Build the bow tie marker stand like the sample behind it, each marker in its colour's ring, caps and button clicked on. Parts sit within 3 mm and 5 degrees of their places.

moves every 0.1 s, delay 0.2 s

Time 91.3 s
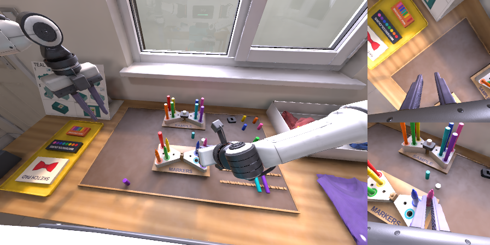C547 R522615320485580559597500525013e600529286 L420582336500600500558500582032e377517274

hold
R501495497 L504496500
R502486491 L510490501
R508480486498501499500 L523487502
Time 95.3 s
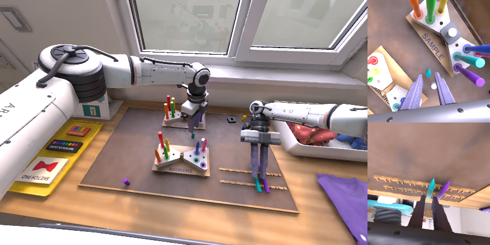C547 R572622292491560420599500489019e602543285 L512613346500600500559500581032e449527308

R500506500
hold
R500500500
hold
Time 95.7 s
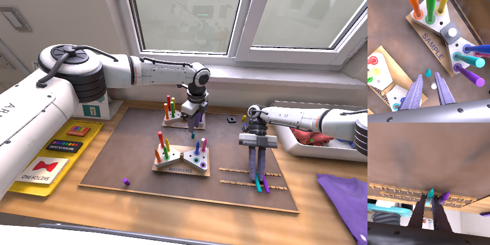C547 R572626292491560420599500489019e600546286 L512613346500600500559500581032e449527308

R500500500500500500482
hold
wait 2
R500498500
R500489500
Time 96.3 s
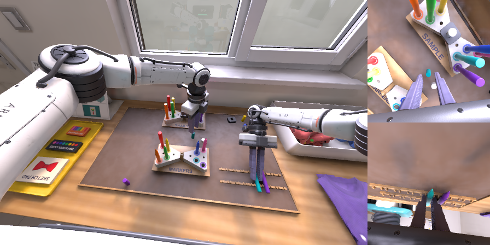C547 R572626292491560421599500489013e600546286 L512613346500600500559500581032e449527308

R499479500502500500500
R497473501507501499500e517471491
R495470502512503498500
R492472503515504498500
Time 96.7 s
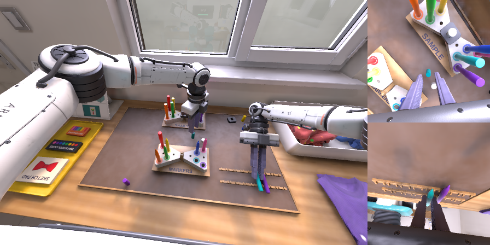C547 R571622292491561421599500489013e602543285 L512613346500600500559500581032e449527308

R489477503516504498500 L500500500
R486481504516504498500
R483483505516504497500
R481485505517504497500
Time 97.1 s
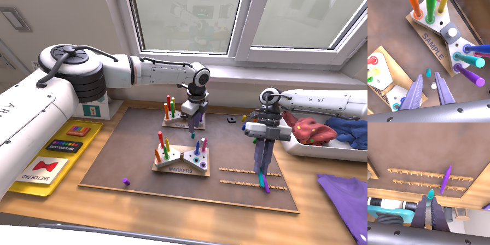C547 R568610293490577437599500485013e612529277 L512613346500600500559500581032e449527308

R479487505517504497500
R478490506516504497500
R478492507516503496500
R477495507516503496500e494482500
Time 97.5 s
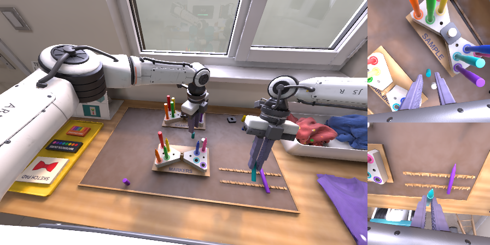C547 R560603295491591459598500479013e616520271 L512613346500600500559500581032e449527308

R476496507517504496500
R477497506517504496500
R476498506516504496500
R476499507516504495500
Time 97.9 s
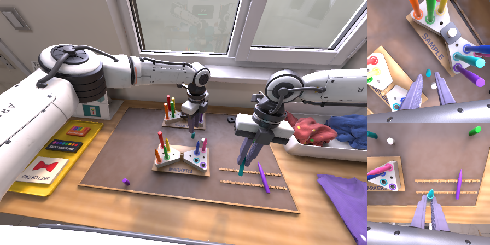C547 R550601298496599483596499473013e614513271 L512613346500600500559500581032e449527308

R476499507516504495500
R476500506516504495500
R476500506516504495500
R476501507516504494500
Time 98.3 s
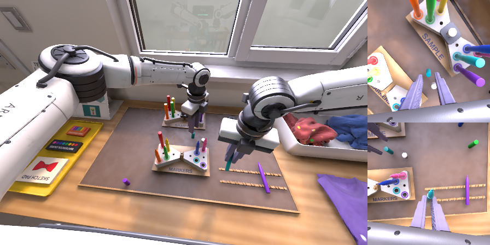C547 R540600301503600508595499468013e605506276 L512613346500600500559500581032e449527308

R476501507516504494500e448486518
R476500506516504494500
R476500506516504494500
R474501507515504494500
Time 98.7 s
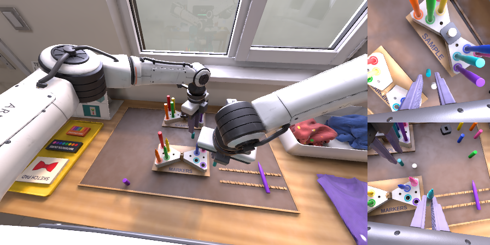C547 R529601304513594531593499463013e585500284 L512613346500600500559500581032e449527308

R474503507514503494500
R477506506509502496500
R483509504504501498500
R491507502
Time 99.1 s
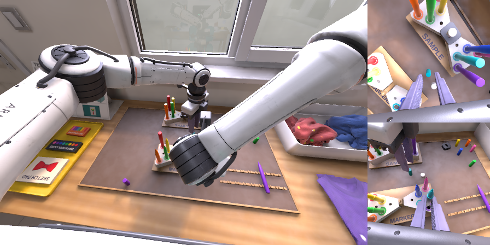C547 R518601307524583551591500457013e559500289 L512613346500600500559500581032e449527308

hold
R500500500500500501500
R501500500
hold
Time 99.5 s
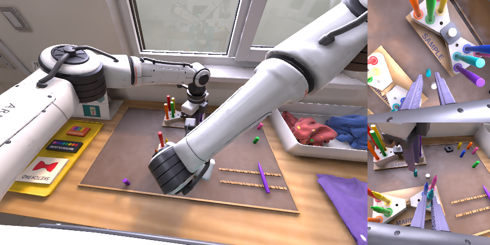C547 R513604308526580554590500457013e551503290 L512613346500600500559500581032e449527308

R500501500 L500501500
R500504501501500499500 L500507499
R501507502 L500513499
R501508502 L500516499
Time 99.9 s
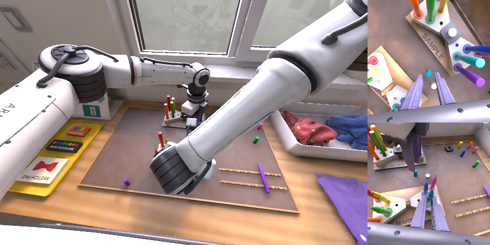C547 R513604308526580554590500457013e552503290 L512613346500600500559500581032e449527308

R500507501 L500516500
R500509500 L500516500
R500512499e497511504 L500515500
R500514499e498517506 L500513499
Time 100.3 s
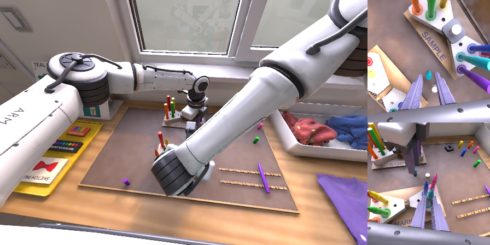C547 R514607309526580554590500457013e550505291 L512619345500600500559500581032e450531308

R500514500e500518506 L500510500
R500510500500500500500e504516506
R500506500e505514505
R500503500
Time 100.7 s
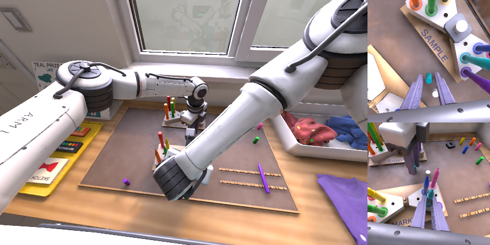C547 R514613308527579555590500457013e549511293 L512625345500600500559500581032e450534308

L500500500
hold
hold
R500500500500500500517 L500500500500500500475
hold
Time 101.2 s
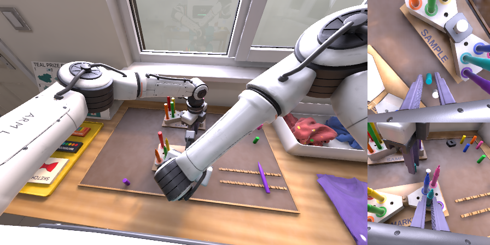C547 R514614308526579555590500457013e550514294 L512625345500600500559500581032e450534308

hold
hold
hold
hold
R499495498
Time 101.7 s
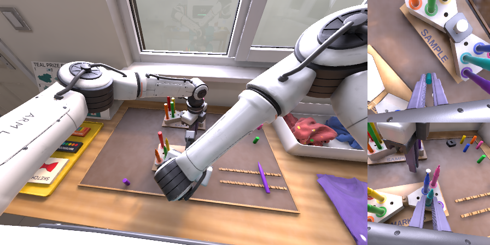C547 R514614309526579555590500457027e550514294 L512625345500600500559500581015e450534308

R498485495
R497474492
R495464489
R497458488
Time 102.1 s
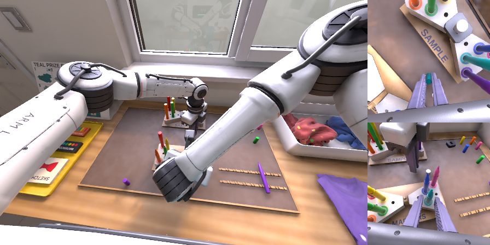C547 R513611307526579555590500457030e551513294 L512625345500600500559500581015e450534308

R504456489
R517463490497499501500e532475489 L501494500
R533477492493498503500e556482489 L501483500e499487500
R542488494489497505500 L500470499e496478499
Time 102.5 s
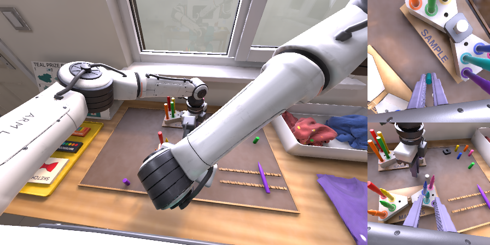C547 R513594303526579555590500457030e555503290 L512625345500600500559500581015e450534308

R543495494486495506500 L500458497
R541499494485495506500 L500451494
R541500495484495505500 L501448491
R541500495484495505500 L501450484e493471495
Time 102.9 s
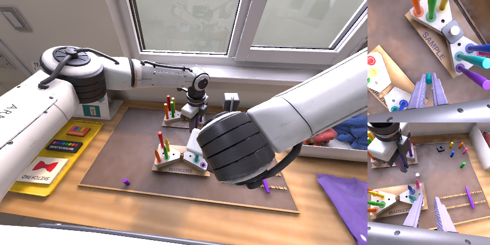C547 R529587299518588543592500462030e585499284 L512613345500600501559499581015e448526308

R541500495484495505500 L501453475e491469493
R541501494484495504500 L501463465e489473493
R541500494484495504500 L501477456e488478493
R540502494484495504500 L501490450e490483494
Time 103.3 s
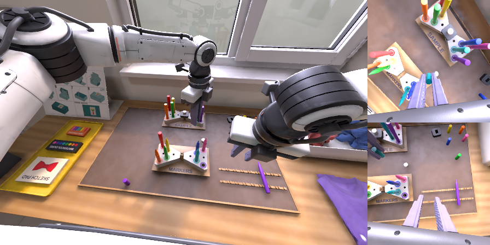C547 R546587297507597522595500469030e614508268 L512591338500600501559499581015e444514306

R541505494484494504500 L502498449e493487495
R538511495484494503500 L502504457e497492497
R535518496484495502500 L501510470498500500500e500498499
R529527497483495502500 L500510483
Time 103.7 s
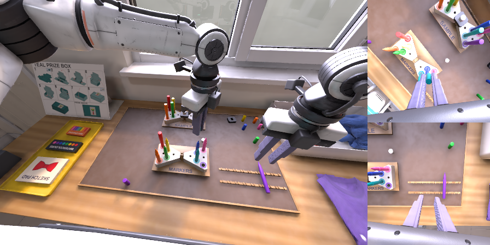C547 R564588294498600497597501476030e627517254 L513585317500600501559499581015e440505303

R521533498483494502500 L500505493
R515538498485494502500
R509540498487495501500
R505537499491497501500e490511519
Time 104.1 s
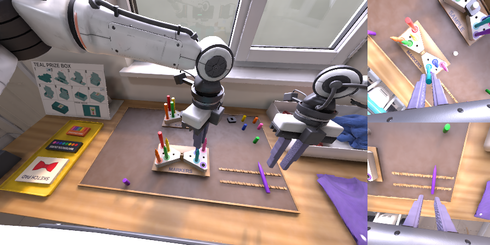C547 R576599293495596472599500484030e628523255 L513588308500600500559500581015e440504303

R502530500496499500500
R501520501
hold
hold
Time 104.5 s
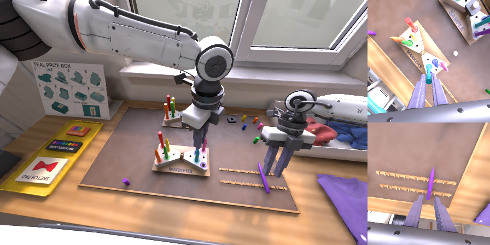C547 R579614292495590458599500489030e624529263 L513588308500600499559501581015e440505303

R500500500500500500500
R500500500
hold
R500503500 L500504500
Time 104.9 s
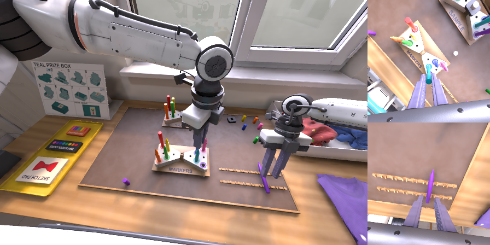C547 R579617292495591458599500489030e624530264 L513588309500600499559500581015e440505303

R500510501 L500509499501500500500
R500517501 L500514499
R500520501 L500516500501500500500
R500519500 L500516500
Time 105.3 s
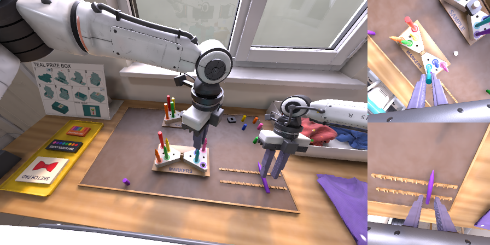C547 R579619293495590458599500489030e624531264 L513590308500600500559500581015e440505303

R500514500 L500516500
R500508500 L500514499
L500510500
R500501500 L500506500
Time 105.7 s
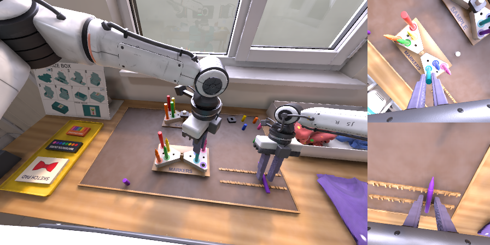C547 R579627293495590458599500489030e622534266 L513598308500600500559500581015e441509305

hold
L500502500
hold
hold
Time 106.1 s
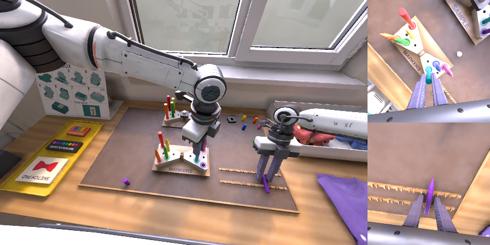C547 R579627293495591458599500489030e622534266 L513599308500600501559499581015e441510305

R500500500500500500471 L500502499500500500510
L500502499500500500506
hold
hold
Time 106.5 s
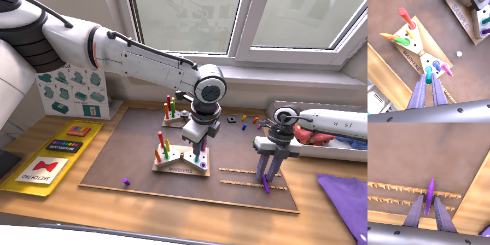C547 R579627293495591458599500489030e623534266 L513599308500600501559499581015e441510305

hold
hold
R500497500 L500497500
R500488500 L500488501e498491497
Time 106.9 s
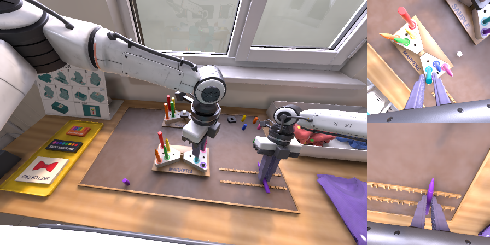C547 R579627293495591458599500489013e623534266 L513600308500600501559499581021e441510305

R499478501502498500500 L497478500
R499472501506494500500 L489471497500501500500
R498470502509490499500 L478470494499502499500
R496473503511488499500 L466477491499503498500
